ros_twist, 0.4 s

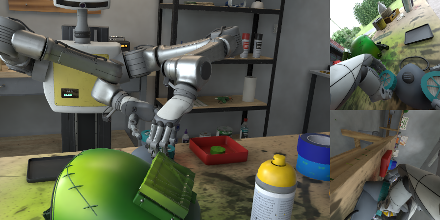R 552 245 64, 89 18 -42, -19 98 0, 53, tips 13 16 134, 25 85 135, 7 85 135, -11 79 131. L 678 270 71, 1 1 -100, -75 67 0, 51, tips 13 -18 134, 26 -86 135, 6 -85 135, -11 -81 131. Camera 1531 144 433, -95 14 -28, 13 99 5

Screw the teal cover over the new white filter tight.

right_twist: {linear: {x: 0.001, y: 0.000, z: 0.000}, angular: {x: 0.00, y: 0.00, z: 0.00}}
right_gripper: {position: 0.039}
right_thumb: {thumb_x: 0.000, thumb_y: 0.000, thumb_z: 0.002}
right_index: {index_x: 0.000, index_y: 0.000, index_z: 0.000}
right_middle: {middle_x: -0.002, middle_y: 0.000, middle_z: 0.000}
right_ring: {ring_x: 0.000, ring_y: 0.000, ring_z: 0.000}
left_twist: {linear: {x: 0.002, y: -0.002, z: -0.001}, angular: {x: -0.01, y: 0.00, z: -1.82}}
left_gripper: {position: 0.037}
left_thumb: {thumb_x: 0.000, thumb_y: 0.000, thumb_z: 0.002}
left_index: {index_x: 0.000, index_y: 0.000, index_z: 0.000}
left_middle: {middle_x: 0.000, middle_y: 0.000, middle_z: 0.000}
left_ring: {ring_x: 0.000, ring_y: 0.000, ring_z: 0.000}
